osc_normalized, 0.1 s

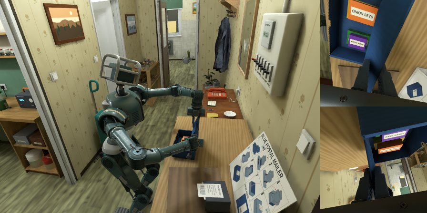R 520 -87 127, 1 83 -56, -100 2 0, 7. L 519 -9 195, -2 -22 -98, 100 -2 -2, 16. Base. Camera 565 -1049 856, -23 87 -44, 97 22 -7

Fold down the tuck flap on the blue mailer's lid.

[0.000, 0.000, 0.000, 0.000, 0.000, 0.000, 1.00, 0.001, -0.002, 0.000, 0.000, -0.002, -0.006, -0.02, 0.000, 0.000, 0.000]
